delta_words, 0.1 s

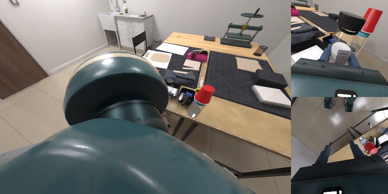R 295 150 57, 0 100 0, -63 0 78, 62. L 156 436 441, 97 22 13, 13 1 -99, 46. Camera 1304, 0 74 67, 100 0 0

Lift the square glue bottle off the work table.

R up 1 cw 27 L down 1 tipaway 0 close 10
